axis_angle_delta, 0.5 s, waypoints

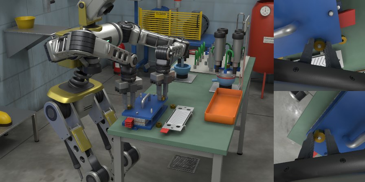R 311 -67 61, 0 0 -100, 37 93 0, 25. L 369 106 61, 0 0 -100, 23 97 0, 25. Base. Camera 1244 -1231 708, -57 74 -36, 80 61 0

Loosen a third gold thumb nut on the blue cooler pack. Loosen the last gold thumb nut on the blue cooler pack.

right position: 0.1 -0.1 0.0; rotation: 0.00 0.00 1.00 30.4; gripper: 0.0
left position: 0.0 0.0 0.0; rotation: 0.00 0.00 1.00 30.0; gripper: 0.0
base: 0.0 0.0 0.0
